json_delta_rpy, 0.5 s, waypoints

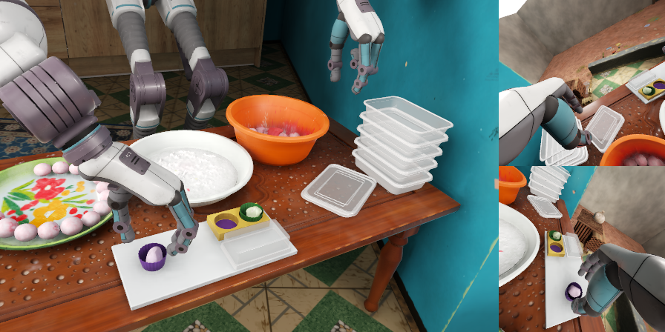R 826 -303 73, 0 -1 -100, 59 81 0, 55, tips 21 20 154, 33 96 155, 9 96 155. L 712 155 247, -1 0 -100, -100 0 1, 28, tips 21 -25 153, 22 -91 155, 9 -54 93. Camera 1280 -424 504, -71 46 -53, 49 87 9

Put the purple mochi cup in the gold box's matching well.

{"right": {"position": {"x": -0.6, "y": 1.1, "z": -31.0}, "rotation": {"roll": 0.4, "pitch": 0.1, "yaw": -0.5}, "thumb": {"thumb_x": 0.2, "thumb_y": -0.3, "thumb_z": 0.0}, "index": {"index_x": 0.0, "index_y": 0.2, "index_z": 0.0}, "middle": {"middle_x": 0.0, "middle_y": -0.2, "middle_z": -0.1}}, "left": {"position": {"x": 0.0, "y": -0.3, "z": 0.0}, "thumb": {"thumb_x": -0.3, "thumb_y": 0.3, "thumb_z": 0.0}, "index": {"index_x": -0.1, "index_y": 0.6, "index_z": -0.1}, "middle": {"middle_x": 0.0, "middle_y": 0.0, "middle_z": 0.1}}}
